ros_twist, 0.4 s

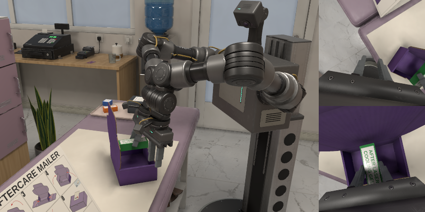R 562 -10 134, 37 -1 -93, -2 -100 0, 39. L 555 264 196, 9 0 -100, 25 -97 3, 34. Base. Camera 822 1138 736, -29 -89 -36, -95 30 1

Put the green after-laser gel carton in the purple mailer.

right_twist: {linear: {x: 0.022, y: 0.113, z: -0.148}, angular: {x: 0.00, y: 0.00, z: 0.00}}
right_gripper: {position: 0.031}
left_twist: {linear: {x: 0.000, y: 0.000, z: 0.000}, angular: {x: 0.00, y: 0.00, z: 0.00}}
left_gripper: {position: 0.034}
cmd_vel: {linear: {x: 0.000, y: 0.000}, angular: {z: 0.000}}
